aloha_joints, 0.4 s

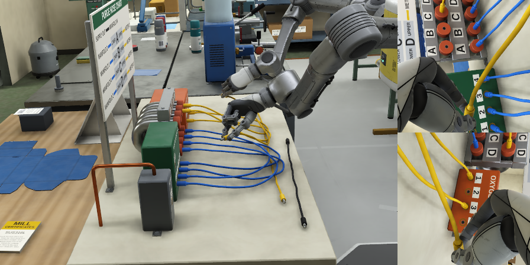R joints 77 74 -119 109 -20 -43 67, 673 -372 91, 59 -52 -61, 66 75 -1, 1, tips 16 37 134, 18 61 136, 7 49 67, -11 46 60. L joints 93 62 -124 120 2 -60 63, 678 245 158, 56 54 -63, -69 73 1, 0, tips 17 -39 135, 17 -63 136, 7 -49 68, -11 -47 60. Torso joints 765. Base. Camera 703 1628 724, 4 -93 -37, -100 -2 -5
[1.616, 1.086, -2.166, 2.103, 0.035, -1.040, 1.104, 0.00, 0.017, -0.039, 0.135, 0.017, -0.063, 0.136, 0.007, -0.049, 0.068, -0.011, -0.047, 0.060, 1.335, 1.297, -2.085, 1.909, -0.345, -0.757, 1.166, 0.01, 0.016, 0.037, 0.134, 0.018, 0.061, 0.136, 0.007, 0.049, 0.067, -0.011, 0.046, 0.060, 0.765, 0.000, 0.000, 0.000]

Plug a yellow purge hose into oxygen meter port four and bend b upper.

[1.687, 1.025, -2.111, 1.967, 0.042, -0.695, 0.984, 0.00, 0.019, -0.072, 0.120, 0.024, -0.030, 0.120, 0.007, -0.049, 0.068, -0.011, -0.047, 0.060, 1.227, 1.305, -1.857, 1.662, -0.698, -0.289, 1.300, 0.00, 0.021, 0.068, 0.121, 0.023, 0.030, 0.120, 0.007, 0.049, 0.067, -0.011, 0.045, 0.061, 0.764, 0.000, 0.000, 0.000]
